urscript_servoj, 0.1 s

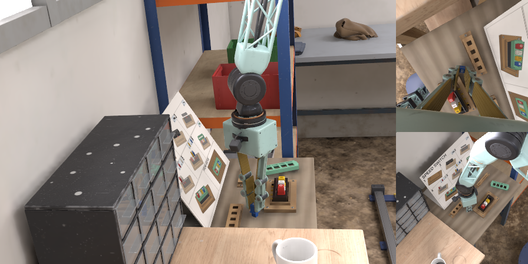R joints -17 43 121 0 15 -39, 646 191 48, 0 0 -100, 84 -55 0, 17. Torso joints 160. Camera 501 1430 804, 20 -90 -39, -98 -18 -10
servoj([-0.3017, 0.7578, 2.1183, -0.0059, 0.2697, -0.6825])
rq_move(231)
set_torso([0.160])

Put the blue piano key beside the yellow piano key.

servoj([-0.3017, 0.7544, 2.1188, -0.0058, 0.2723, -0.6826])
rq_move(244)
